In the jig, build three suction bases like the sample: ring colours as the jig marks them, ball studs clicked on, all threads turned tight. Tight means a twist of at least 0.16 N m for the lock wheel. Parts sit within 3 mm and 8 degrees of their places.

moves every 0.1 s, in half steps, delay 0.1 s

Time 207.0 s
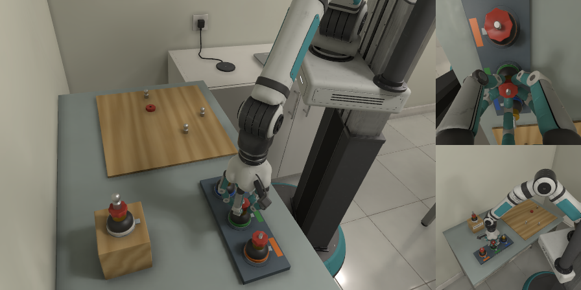C540 R528648373500600500439500579030t500477646i521493646m514519646r487518646l479493646e565513435

R502500502500608500500m492488493r507488493l513505493
R502500502500606500500
R502500502500594500500
R500500502500578502500
R500500502500550502500
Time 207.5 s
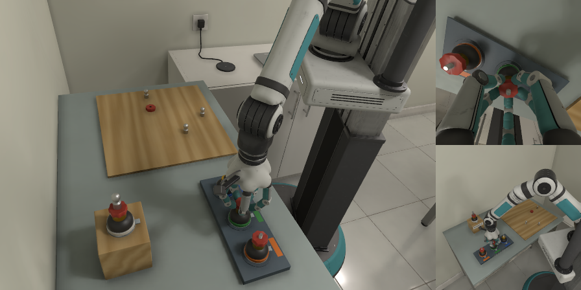C540 R528648373500600500524500597030t500477646i521493646m514519646r487518646l479493646e565513435

hold
hold
R502500502500498500500t500509496i488504494m492489494r506489494l512504494
R502500502500494500500t500504499i495502498m497495498r503495498l505502498
Rt500499500i500500501m500500501r500500501l499500500
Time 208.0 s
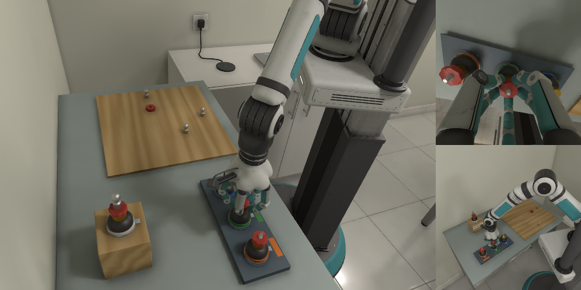C540 R528648373500600500531500595030t500477647i521493646m514519647r487518646l479493646e565513435

R500500502500494500500i501500500m500501500r500501500
R500500502500492500500m500501500r500501500
R502500502500488500500t500499499i501499499m501500499r500501499l499500499
R502500502500468500500t500498499i502499499m502501499r499501499l498500499
R502500502500442500500t500495500i505498500m503503499r497504499l494499500
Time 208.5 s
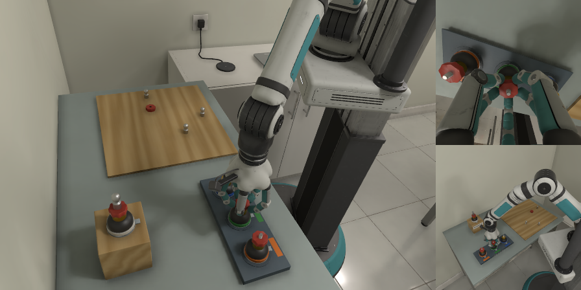C540 R528648373500600501518499598034t500475646i524493646m515521647r486520646l477492646e565513435

R500498502498418500500i506497500m503504499r497504500l494499500
R500496502498404500500i504498500m501503500l496499500
R502496502500398500500i501499500l499499500
R502498502500396500500
R502498502500396500500
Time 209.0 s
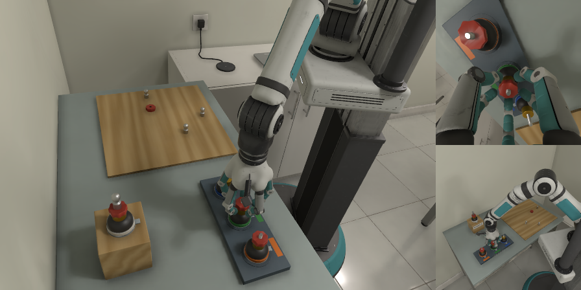C540 R528648373500600500437500578043t500471646i528491646m517524646r483523646l472491646e565513435

R500498502500396500500
R502498502500394500500
R502498502500396500500
R502498502500396500500
R500496502500396500500
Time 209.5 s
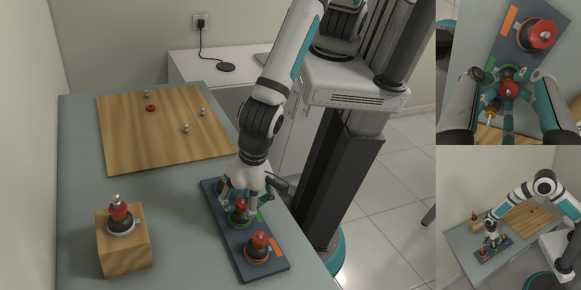C540 R528648373500600500400500492043t500471646i528491646m517524646r483523646l472491646e565513435

R500498502500396500500
R502498502500396500500
R502498502500396500500
R502496502500396500500
R502498502500396500500
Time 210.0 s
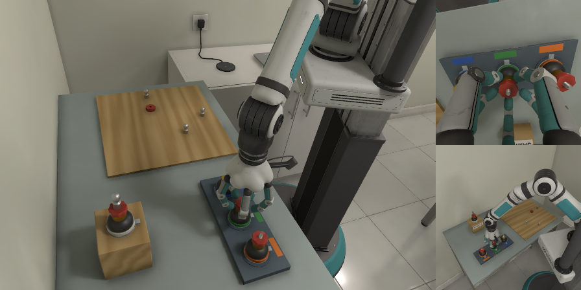C540 R528648373500600500450500413043t500471646i528491646m517524646r483523646l472491646e565513435

R502498502500394500500
R502498502500394500500
R500496502500396500500
R500498502500396500500
R502498502500396500500
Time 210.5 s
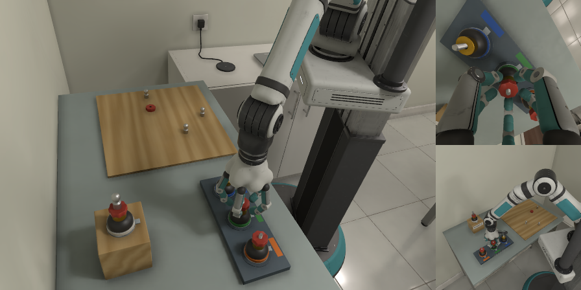C540 R528648373500600500543500410043t500471646i528491646m517524646r483523646l472491646e565513435

R502498502500396500500
R502496502500396500500
R502498502498396500500
R502498502498396500500
R500498502500396500500
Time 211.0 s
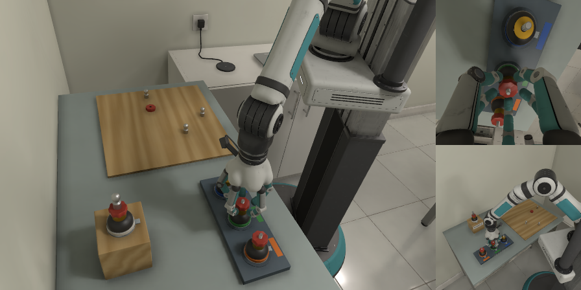C540 R528648373500600500599500485043t500471646i528491646m517524646r483523646l472491646e565513435

R500498502500396500500
R502498502500396500500
R502498502500410500500
R502496502498430500500
R502496502498454500500
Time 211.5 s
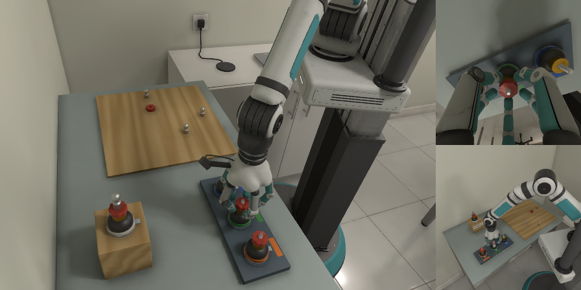C540 R528648373501600500577499564043t500471646i528491646m517524646r483523646l472491646e565513435

R502498502500474502500
R502498502500486502500
hold
hold
R500498502500504500500
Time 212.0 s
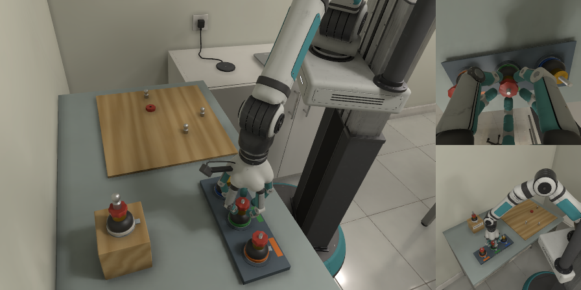C540 R528648373500600500567500574043t500471646i528491646m517524646r483523646l472491646e565513435

R500498502500506500500t500504500i497501500m498497500r502497500l503501500
R502498502500506500500t500505500i496502500l504502500
R502498502500510500500m498496500r502496500
R502498502500520500500t500505500i496502500m498496500r502496500l504502500
R502498502500536500500t500505500i496501500m497496500r502496500l504501500
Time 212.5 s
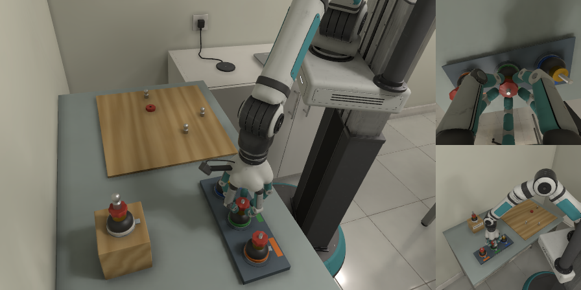C540 R528648373500600500574500567034t500476647i524492646m515520646r485520646l476492646e565513435

R502500502500566500500t500505500i496501500r503496500l504501500
R502502502500592500500t500501499i498501499m499499499r501499499l501500499
R502502502500604500500t500505497i493502497m495495497r504495497l506501497
R502504502500608500500t500508495i489504494m492491494r507490494l511503494
R502502502500608500500t500510495i487505493m491489493r508489493l513504494
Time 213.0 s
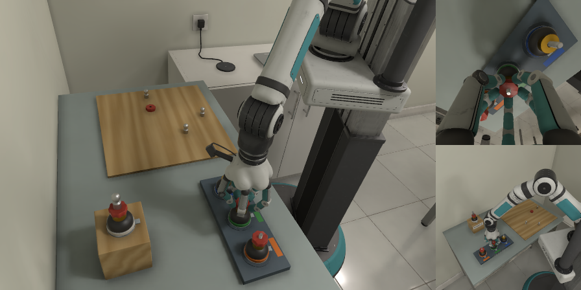C540 R528648373500600500600500492030t500478646i522493646m515519646r487518646l478493646e565513435

R502500502500606500500
R502500502500606500500m491490494r507490494l512503495
R502500502500608500500
R502500502500608500500
R502500502500608500500
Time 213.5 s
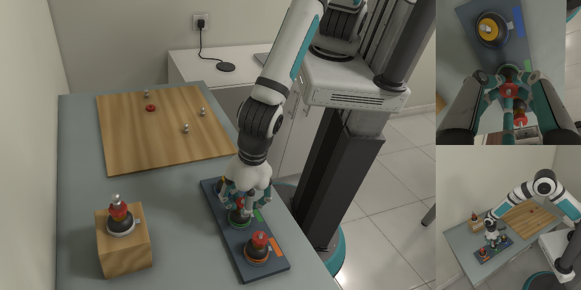C540 R528648373500600500548500412029t500478646i522493646m514518646r487518646l478493646e565513435

R502500502500608500500
R502500502500608500500
R502500502500608500500
R502500500500606500500
R502500500500606500500
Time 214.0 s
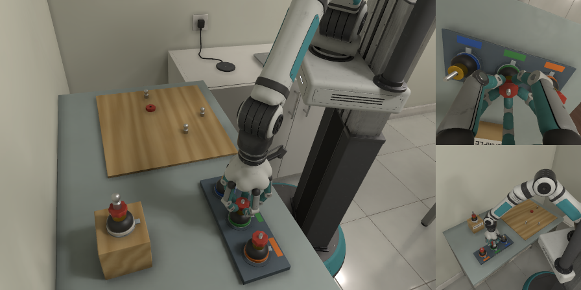C540 R528648373500600501453501412029t500478646i522493646m514518646r487518646l478493646e565513435

R502500502498608500500
R502500502498608502500
R502500500500608500500
R502500500500608500500
R500500502500608500500
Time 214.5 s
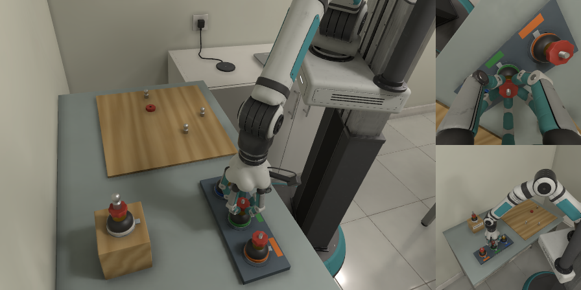C540 R528648373500600500400500492029t500478646i522493646m514518646r487518646l478493646e565513435

R502500502500606500500
R502500500498606500500
R502500500498608502500
R500500502500608500500
R500500502500608500500
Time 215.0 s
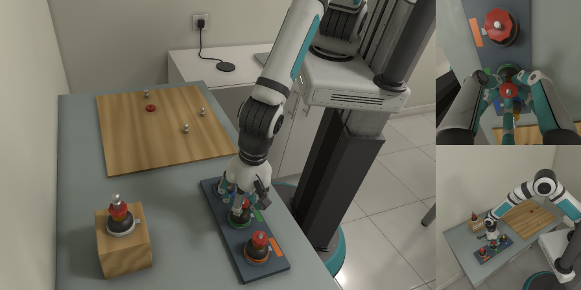C540 R528648373500600500439500579029t500478646i522493646m514518646r487518646l478493646e565513435

R502500502500608500500
R502500502500606500500i488503494m491491494l512503494
R502500502500594500500
R502500502500578502500
R502500502500550502500
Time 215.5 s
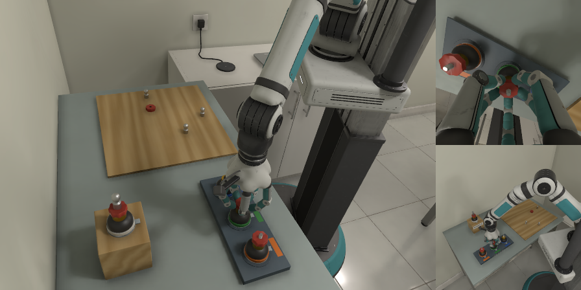C540 R528648373500600500524500597029t500478646i522493646m514518646r487518646l478493646e565513435

R502500502500520500500
hold
hold
R502500502500496500500t500506497i492502496m494494496r505493496l508502496
R502500502500494500500t500501499i498500499m499498499r501498499l502500499
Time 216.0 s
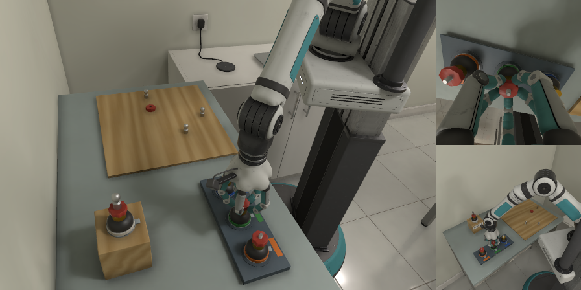C540 R528648373500600500532500595029t500478646i522493646m514518646r487518646l478493646e565513435

R502500502500494500500t500499500i501500500m501500500r500501500l499500500
R502500502500494500500m500501500r500501500
R502500502500492500500t500499500m500501500r500501500l499500500
R502500502500488500500t500499500i501499500m500501500r500501500l499500500
R500500502500468500500t500496500i503498500m502503500r498503500l496499500
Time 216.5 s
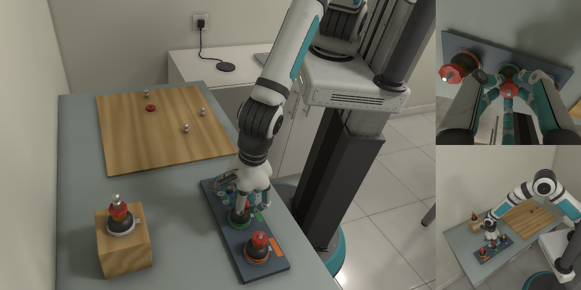C540 R528649373500600500526500597033t500476646i524493646m515520646r486519646l476493646e565514435

R500498502500442500500i504498500m503503500r498504500
R502498502498418500500m502502500r498503500l498499500
R502496502498404500500t500498500i501500500
R502496502500398500500m500501500l499500500
R500498502500396500500t500498500r499501500l499499500
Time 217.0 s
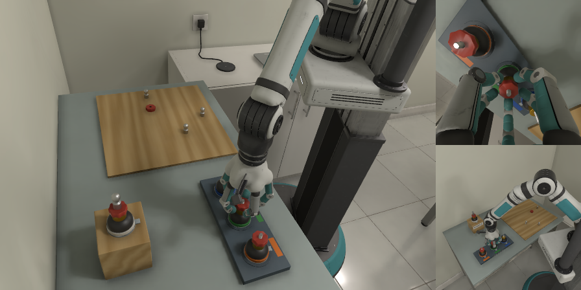C540 R528649373500600500453500588040t500472646i527491646m517523646r484523646l473492646e565513435

R502498502500396500500i501500500
R502498502500396500500
R502498502500396500500
R500498502500396500500
R500498502500396500500
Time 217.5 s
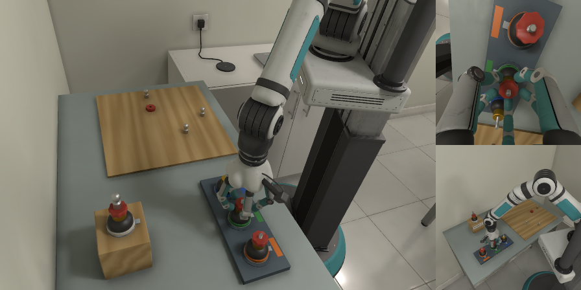C540 R528649373500600500401500512042t500471646i528491646m517523646r483524646l472491646e565514435

R502498502500394500500
R502498502500394500500
R502496502500396500500
R502496502500396500500
R502498502500396500500
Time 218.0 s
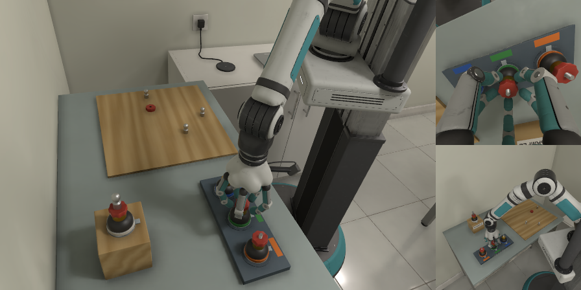C540 R528648373500600500435500424042t500471646i528491646m517523646r483524646l472491646e565513435

R500498502500396500500
R500498502500396500500
R502498502500396500500
R502498502500396500500
R502498502500396500500
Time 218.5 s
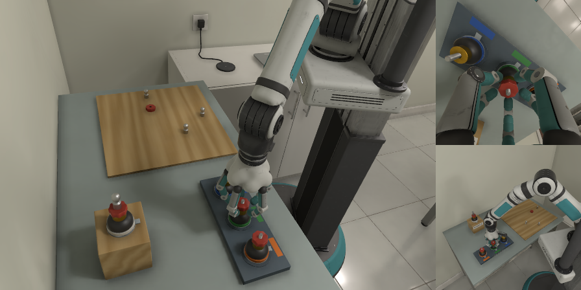C540 R528648373500600500525500403042t500471646i528491646m517523646r483524646l472491646e565513435

R502496502500396500500
R502496502500396500500
R502498502500396500500
R502498502500396500500
R500498502500394500500
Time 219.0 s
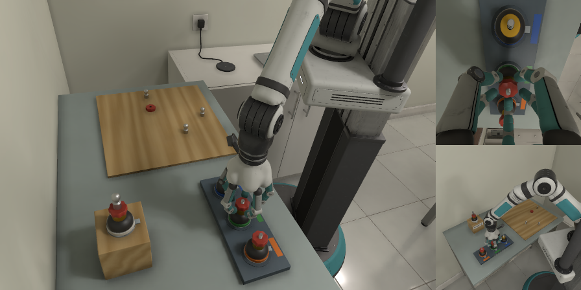C540 R528648373500600500594500466042t500471646i528491646m517523646r483524646l472491646e565513435

R500498502500394500500
R502498502500396500500
R502498502500398500500
R502498502498410500500
R502498502498430500500
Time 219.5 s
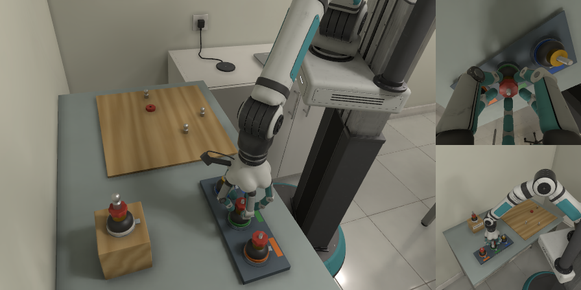C540 R528648373500600500583500555042t500471646i528491646m517523646r483524646l472491646e565513435

R502496502500454500500
R502496502500474500500
R500498502500488500500
hold
hold
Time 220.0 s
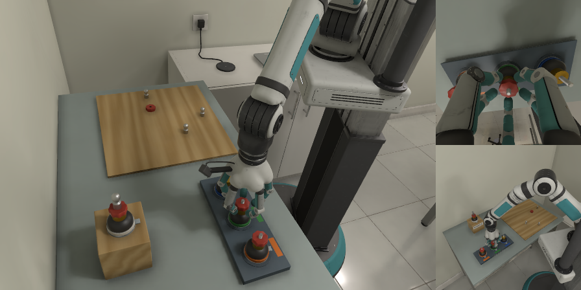C540 R528648373500600500568500574042t500471646i528491646m517523646r483524646l472491646e565513435

R502498502500502500500i500499500
R502498502500504500500t500503500i497500500m498497500r502497500l503501500
R502498502500506500500t500504500i496501500
R502498502500510500500m498497500r502497500
R502498502500520500500t500504500i496501500m497497500r503496500l504501500
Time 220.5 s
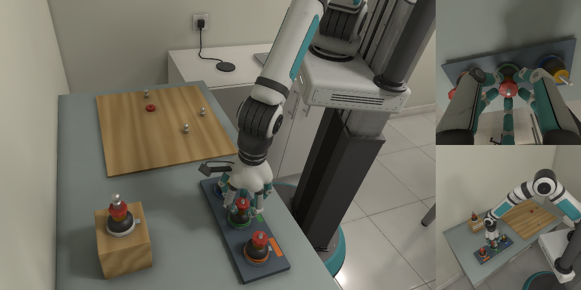C540 R528648373500600500571499570036t500474646i525492646m515521646r484521646l475492646e565513435

R502498502500536502500t500504500i496501500m497497500
R502500502500566502500t500504500m497497500r503496500l504501500
R502500502498592500500t500504500i501500500m500500501r499500500l504502500
R502502502498604500500t500501500i498502499m498498499r501497499l502501500
R502502502500608500500t500504497i492504496m495493496r505493496l506502497
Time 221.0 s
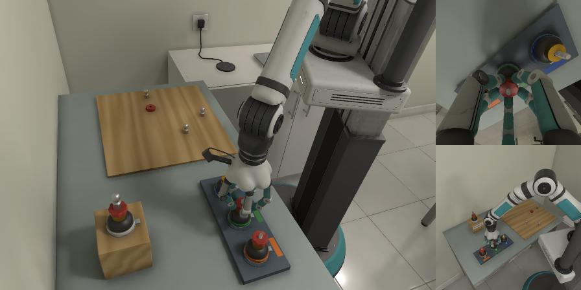C540 R528648373500600500599500512032t500477647i524491647m515519647r486520647l478493647e565513435

R502502502500608500500t500508496i487506494m491489493r509489494l511502494
R502502502500608500500t500509495i486506493m490488492r509489493l512503493
R502500502500606500500m491489493
R502500502500606500500
R502500502500608500500r508491494l511502495
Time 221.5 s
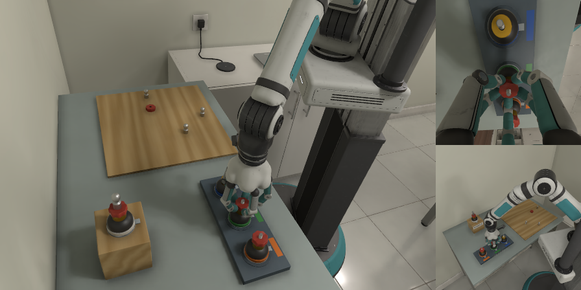C540 R528649373500600500565500424029t500478646i522492646m514518646r487518646l479494645e565513435

R502500502500608500500
R502500502500608500500
R502500502498608500500
R502500502498608500500
R502500502500608500500
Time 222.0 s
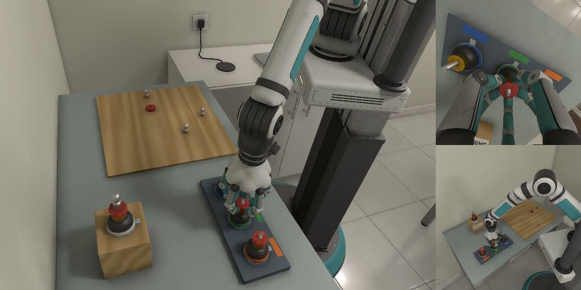C540 R528649373500600500471500404029t500478646i522492646m514518646r487518646l479493646e565513435

R502500500500606500500r509491494l512501494
R502500500500606500500
R502500502500608500500
R502500502500608500500
R502500502498608500500
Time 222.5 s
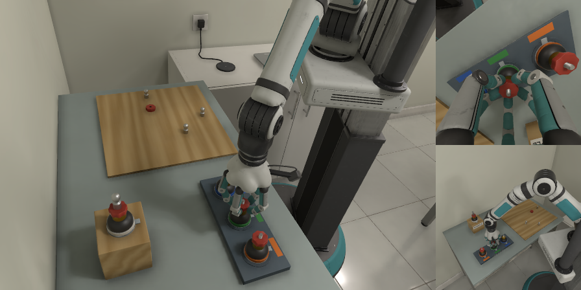C540 R528649373500600501404500472029t500478646i522492646m514518646r487518646l479493645e565514435

R502500502498608500500
R502500502500608500500
R502500500500608500500
R502500500500606500500m491490494r510492494l512500495
R500500502500606500500
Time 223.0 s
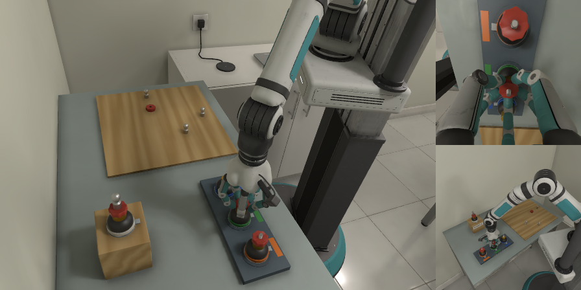C540 R528649373500600500425500566029t500478646i522492646m514518646r487518646l479493645e565514435

R500500502500608500500
R502500502500608500500
R502500502500606500500
R500500502500594500500
R500500502500578500500
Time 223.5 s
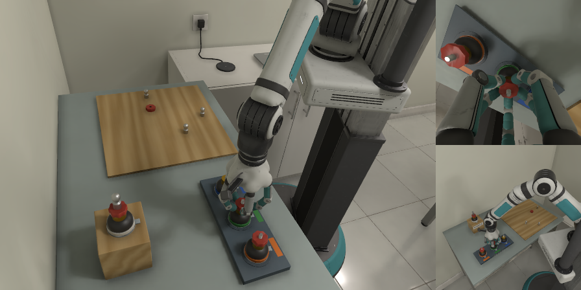C540 R528649373500600500510500599029t500478646i522492646m514518646r487518646l479493646e565514435

R502500502500550500500
hold
R502500502500504502500
hold
hold
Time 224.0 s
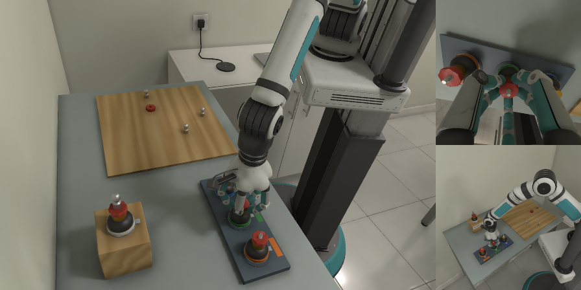C540 R528649373500600500533500595029t500478646i522492646m514518646r487518646l479493646e565514435

R500500502500496500500t500507497i489505495r509493495l511500495
R500500502500494500500t500503499i495502498m496496498r504497498l505500498
R500500502500494500500t500499500i500499500m501500500r501500500l500501500
R502500502500494500500i501500500r500501500l499500500
R502500502500492500500t500499500i501500500m501500500r500501500
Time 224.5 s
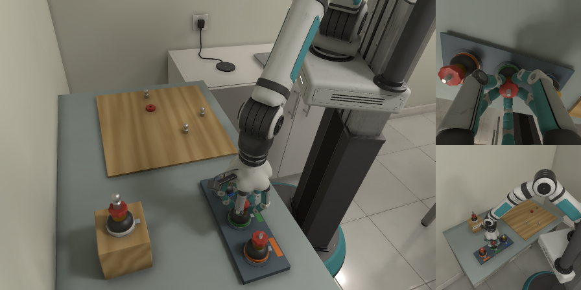C540 R528649373500600500529500596031t500477646i524491646m514519647r486519646l478493646e565514435

R500500502500488500500t500499500i501500500m500501500l499499500
R500500502500468500500t500498500i501499500m501501500r499502500l498499500
R500498502500444500500t500496500i503499500m502503500r498503500l496498500
R502496502500418500500t500497500i502499500r498504500l497499500
R502496502500402500500
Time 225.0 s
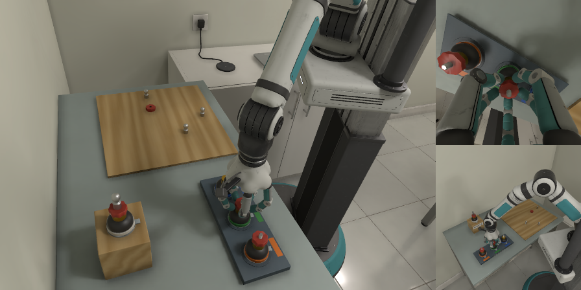C540 R528649373500600500489500599038t500473646i526491646m516522647r484522646l475491646e565514435

R502498502500398500500t500499500i501500500l499500500
R500498502500396500500t500499500m501501500l498500500
R500498502500396498500t500498500i501500500
R502498502500396498500l498500501
R502498502500396500500i501500500m500501500
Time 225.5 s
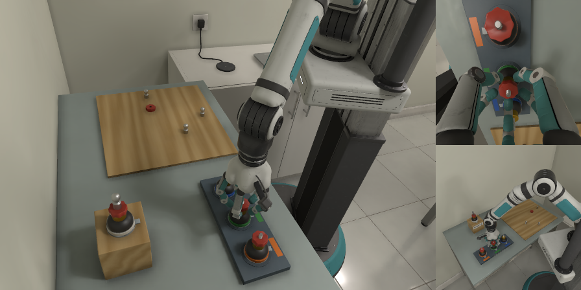C540 R528649373500600500412500548042t500471646i527490646m517523647r483524647l473491646e565514435

R502498502498394500500
R502496502500394500500
R500496502500396500500
R502498502500396500500
R502498502500396500500
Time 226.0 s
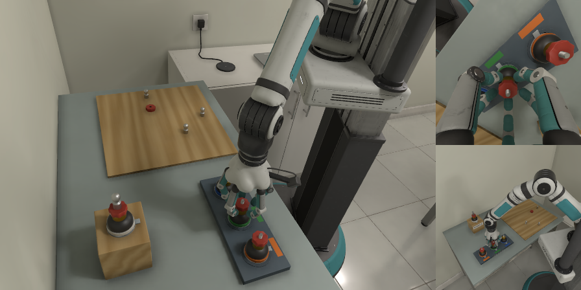C540 R528649373500600500411500455042t500471646i528490646m517524647r483524647l472491647e565514435

R502498502500396500500
R500498502500396500500
R500498502500396500500
R502498502500396500500
R502498502500396500500
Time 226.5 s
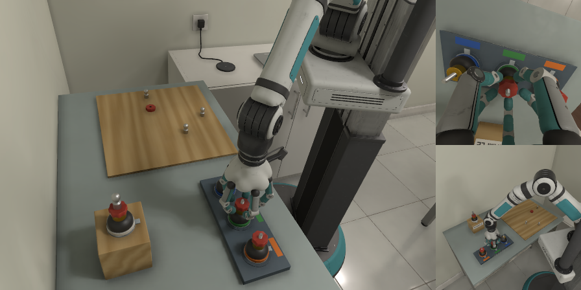C540 R528649373500600500487500401042t500471646i528490646m517524647r483524647l472491647e565514435

R502498502500394500500
R502496502500394500500
R502496502500396500500
R502498502500396500500
R502498502500396500500
